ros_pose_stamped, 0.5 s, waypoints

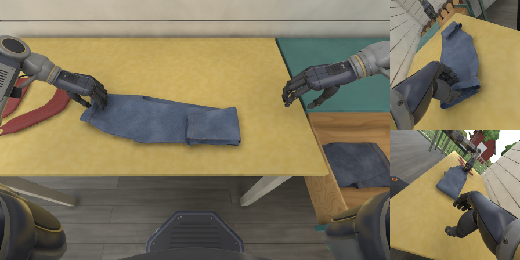R 446 -309 908, 1 18 -98, 4 98 18, 60, tips 15 9 124, 21 84 125, 4 84 125, -13 84 122, -28 87 109. L 499 343 829, 0 -10 -100, 1 100 -10, 21, tips 15 -28 124, 21 -64 125, 4 -64 125, -13 -65 121, -27 -67 109. Base. Head 0 58. Camera 102 0 1314, 53 0 -85, 0 -100 0
right_pose: {position: {x: 0.4463, y: -0.3095, z: 0.9081}, orientation: {x: 0.020, y: 0.996, z: 0.089, w: 0.002}}
right_gripper: {position: 0.0598}
right_thumb: {thumb_x: 0.0149, thumb_y: 0.0094, thumb_z: 0.1242}
right_index: {index_x: 0.0211, index_y: 0.0842, index_z: 0.1254}
right_middle: {middle_x: 0.0035, middle_y: 0.0843, middle_z: 0.1253}
right_ring: {ring_x: -0.0128, ring_y: 0.0843, ring_z: 0.1217}
right_little: {little_x: -0.0280, little_y: 0.0874, little_z: 0.1095}
left_pose: {position: {x: 0.4990, y: 0.3434, z: 0.8294}, orientation: {x: 0.005, y: 0.999, z: -0.049, w: 0.001}}
left_gripper: {position: 0.0206}
left_thumb: {thumb_x: 0.0150, thumb_y: -0.0284, thumb_z: 0.1243}
left_index: {index_x: 0.0210, index_y: -0.0638, index_z: 0.1251}
left_middle: {middle_x: 0.0040, middle_y: -0.0642, middle_z: 0.1252}
left_ring: {ring_x: -0.0128, ring_y: -0.0649, ring_z: 0.1214}
left_little: {little_x: -0.0273, little_y: -0.0666, little_z: 0.1092}
base: {forward: 0.0000, left: 0.0000, turn_left: 0.000}
head: {pan: 0.000, tilt: 1.012}

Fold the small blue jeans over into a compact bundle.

right_pose: {position: {x: 0.4465, y: -0.3094, z: 0.9080}, orientation: {x: 0.020, y: 0.996, z: 0.089, w: 0.002}}
right_gripper: {position: 0.0602}
right_thumb: {thumb_x: 0.0150, thumb_y: 0.0094, thumb_z: 0.1242}
right_index: {index_x: 0.0211, index_y: 0.0837, index_z: 0.1254}
right_middle: {middle_x: 0.0036, middle_y: 0.0845, middle_z: 0.1253}
right_ring: {ring_x: -0.0127, ring_y: 0.0845, ring_z: 0.1217}
right_little: {little_x: -0.0279, little_y: 0.0874, little_z: 0.1095}
left_pose: {position: {x: 0.4984, y: 0.3590, z: 0.8307}, orientation: {x: 0.005, y: 0.997, z: -0.083, w: 0.000}}
left_gripper: {position: 0.0336}
left_thumb: {thumb_x: 0.0148, thumb_y: -0.0220, thumb_z: 0.1244}
left_index: {index_x: 0.0210, index_y: -0.0711, index_z: 0.1252}
left_middle: {middle_x: 0.0039, middle_y: -0.0713, middle_z: 0.1253}
left_ring: {ring_x: -0.0128, ring_y: -0.0721, ring_z: 0.1213}
left_little: {little_x: -0.0273, little_y: -0.0740, little_z: 0.1092}
base: {forward: -0.0002, left: 0.0000, turn_left: 0.000}
head: {pan: -0.002, tilt: 1.011}
